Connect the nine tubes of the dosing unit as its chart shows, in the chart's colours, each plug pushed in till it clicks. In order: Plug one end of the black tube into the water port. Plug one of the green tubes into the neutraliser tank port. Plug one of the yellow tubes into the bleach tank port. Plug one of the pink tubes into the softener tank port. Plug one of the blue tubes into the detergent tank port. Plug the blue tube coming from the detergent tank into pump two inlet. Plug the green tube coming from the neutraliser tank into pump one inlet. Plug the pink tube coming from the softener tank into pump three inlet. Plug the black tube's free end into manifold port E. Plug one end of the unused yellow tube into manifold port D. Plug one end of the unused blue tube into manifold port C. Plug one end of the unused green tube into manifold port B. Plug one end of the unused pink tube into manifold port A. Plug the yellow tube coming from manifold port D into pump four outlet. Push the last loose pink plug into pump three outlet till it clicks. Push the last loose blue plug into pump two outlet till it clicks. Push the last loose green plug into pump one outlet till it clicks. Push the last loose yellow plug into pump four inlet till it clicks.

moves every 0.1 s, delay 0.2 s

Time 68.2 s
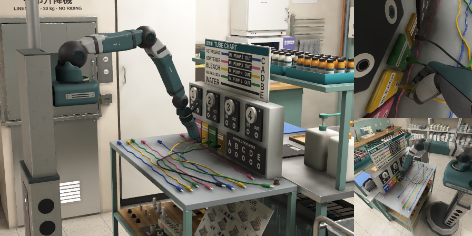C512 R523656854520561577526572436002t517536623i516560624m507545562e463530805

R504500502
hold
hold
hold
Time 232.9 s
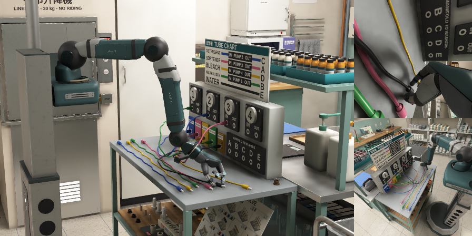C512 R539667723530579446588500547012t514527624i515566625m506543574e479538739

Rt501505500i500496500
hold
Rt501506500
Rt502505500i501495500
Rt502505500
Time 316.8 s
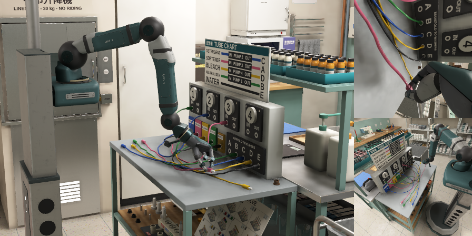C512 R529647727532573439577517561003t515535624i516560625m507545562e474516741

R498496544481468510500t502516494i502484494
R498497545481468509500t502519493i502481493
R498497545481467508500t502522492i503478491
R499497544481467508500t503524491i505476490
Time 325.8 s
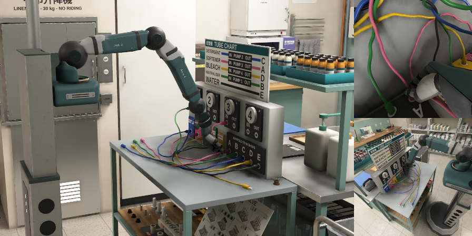C512 R548657801575559470470570565000t516537624i517554626m506545563e474530784

Rt503532484i506468482m500500501
Rt501517493i503484492m500498503
Rt500498499i500504498m500499506
R500501500t499492500i498511499m500499510
Rt499491501i497511500
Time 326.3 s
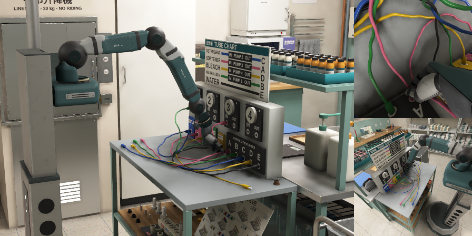C512 R548657801575559470470570565000t516536624i517555625m506543566e474530784

Rt500492501i498511501
Rt500495500i499507500m500501502
Rt500499500i499505500
R497497501t500501500
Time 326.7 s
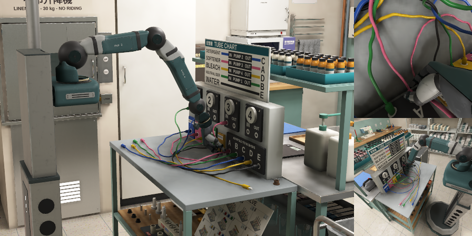C512 R548657801575559470470570565011t515528625i515565625m506543574e474530784

R491492504500499500500t501509498i501496499m500500499
R485485505500498500500t502520495i503484496m500500497
R483477502t503529489i505473490
R484466498t502526488i504475489m500500497
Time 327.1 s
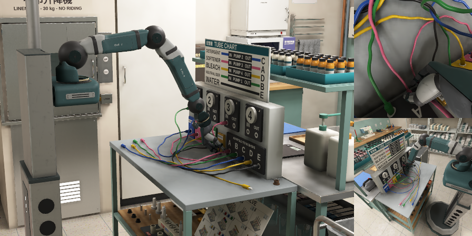C512 R546655802575559471470570565008t516532624i515565624m506544574e473526785

R485455495t498484504i498511504m500500502
R484447493t497479505i496511504
R483443492t498477505m500500503
R477447489t499488502m500499502
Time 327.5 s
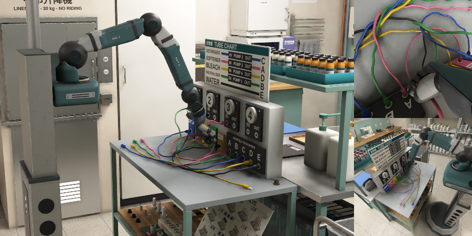C512 R538636800576559472469570564003t515534623i517561624m506544574e467508783

R469456484t501500500
R460472485502504501500t501505499m499499500
R452491491507511501500
R453504502512519502500t500503500m500500499
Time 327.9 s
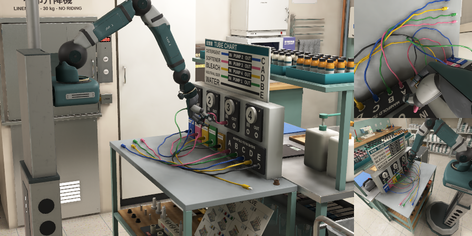C512 R527619796576559471470570564014t515525625i515565625m506543576e456489779

R461507515517526503500
R469505524521529504500
R471503527522530504500
R471501527523529505500
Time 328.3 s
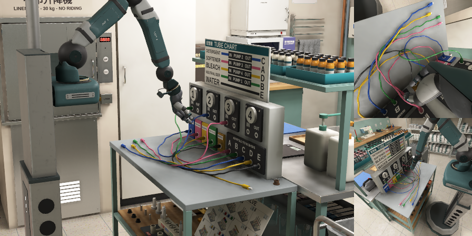C512 R509620798564568463490555583011t515528625i515565625m506543575e451485782

R471501527523529506500
R472502526523529507500
R472503526524528508500
R471504525524528508500
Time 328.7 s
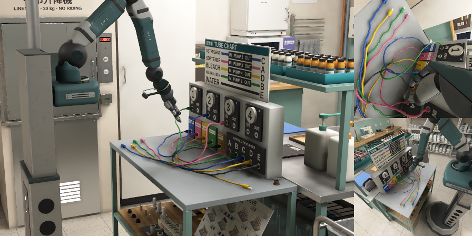C512 R496621808542584465525526593010t515529625i515565625m506543575e447484786

R471506524525527509500
R471507524525526510500
R471508524525526511500
R471509523525525513500
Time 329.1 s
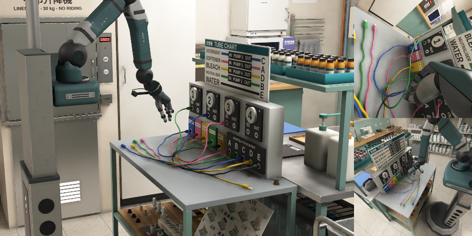C512 R482624820517598488562498578010t515529625i515565625m506543575e445486792

R471509523526524513500
R470509523526523514500
R470510522526523516500
R471518522524519516500
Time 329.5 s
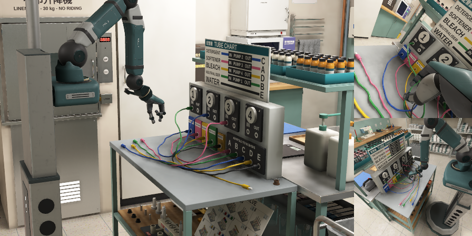C512 R471627829501599517584490553010t515529625i515565625m506543575e445492801

R471531522519513513500
R473540521514507510500
R478541518509503507500
R481539516505499504500
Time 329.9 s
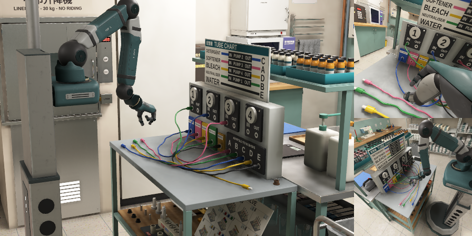C512 R458637839489588547596496529010t515529625i515565625m506543575e446509814

R482535515503497502500
R483529513502496501500
R486521511501496501500
R491512508500497500500
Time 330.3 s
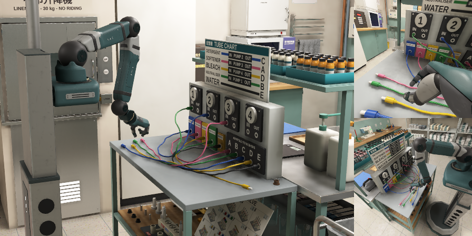C512 R450652846483583553595500530010t515529625i515565625m506543575e444526823

R496504504
hold
hold
R498507504499499500500
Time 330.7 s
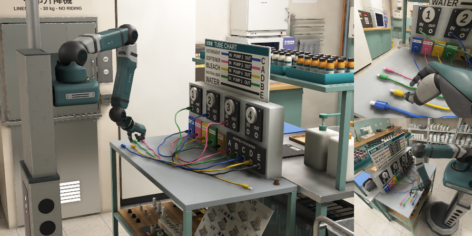C512 R447657849481583552594500534010t515529625i515565625m506543575e442529825

R497514509499497500500
R496518512499497500500
R496517512499497500500
R497514509499497499500
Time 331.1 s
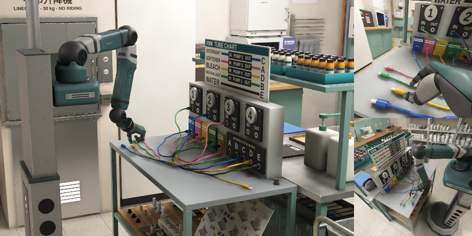C512 R446661851480584551593500536010t515529625i515565625m506543575e440533827

R498510506
R498507505500499500500
R498506504
R499505502
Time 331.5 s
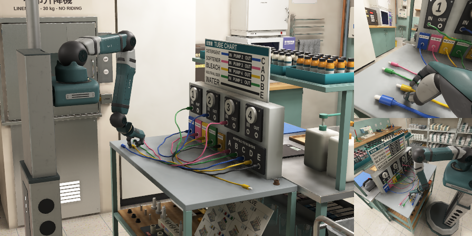C512 R445666855479584550592500539010t515529625i515565625m506543575e439537828

Rt499499500
hold
Rt498499500
Rt498504500i500496500
hold
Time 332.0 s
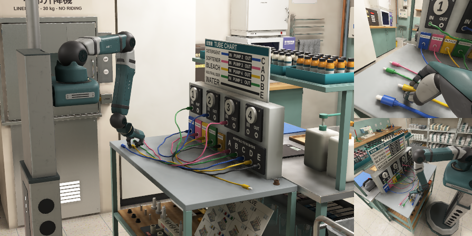C512 R444666855478584550592500540009t516529624i515564625m506543575e439537829

Rt499505500
R500504500t499506500i501495500
R500502500i500495500
Rt498502499i500499499
R500501500t499511496i501490496m500500498
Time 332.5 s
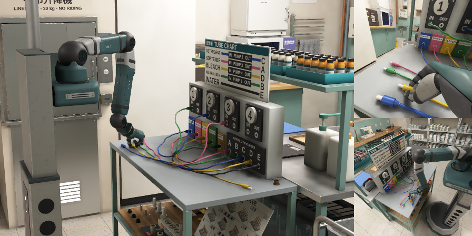C512 R444666855478584550592500540004t517533625i516561626m506543575e439537829

R499499500t501522491i504480491m500500497
R500497500t502529488i505474488m500500497
R500496499t501521492i503480492m500500497
R500496499t501512496i501488496m500500497
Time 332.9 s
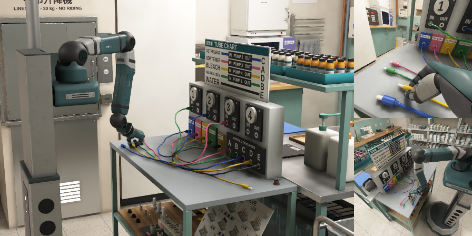C512 R444666856478584550592501540001t516535624i517559625m506543572e438536829

R500497500t501511496m500500497
Ri502488496m500500497
Rm500500497
hold
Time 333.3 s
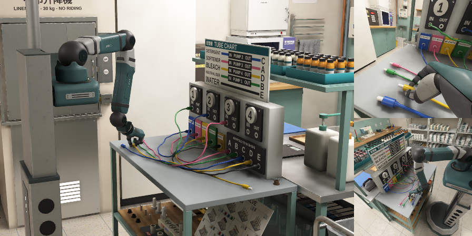C512 R444665855478584550592501540002t516534624i516560625m507544569e438535829

R500498500m500500497
R501490499
R501479497m500500497
R501468496
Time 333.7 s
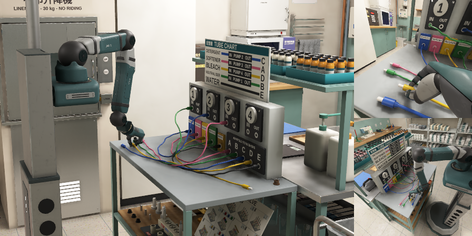C512 R444663855478584550592500540002t516534624i516560625m507544565e438534828

R501459497
R501455498500501500500t501513496i502487496m500501499
R501454498t502512496i502488496
R501455497t502515495i503486495
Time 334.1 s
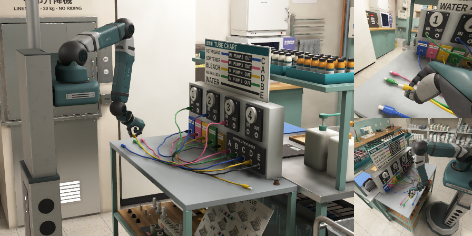C512 R445647854479584550592500539003t516534624i516560625m507544563e437517825

R502455495500501500500t502512496i502488496
R508459488500504501500
R516466480500508502500t501513496i501487496
R528477471499513504500t501512496i501489496
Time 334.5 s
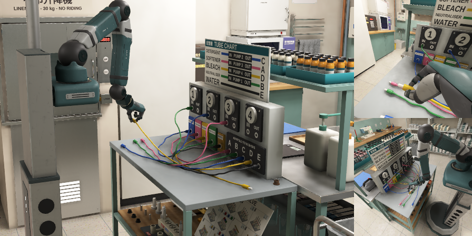C512 R447629851480584550593501536003t517534624i516560625m507545563e434498816

R539488463499518506500t501515495i502486495
R545496456499521507500t502518494i503483493
R548499452499523507500t502521492i504481492
R548499447500524507500t502523491i504478491
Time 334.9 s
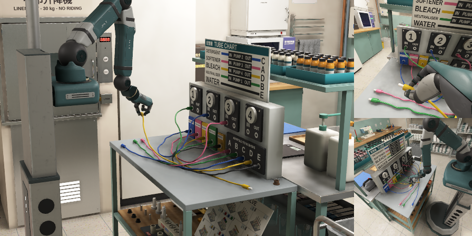C512 R461622838486583553599508513003t517535624i516559625m507545563e440490803

R547497445500525507500t502526489i504476489
R546496444500524507500t502527489i502474488
R548495445501524506500i503474488
R549495446501524506500
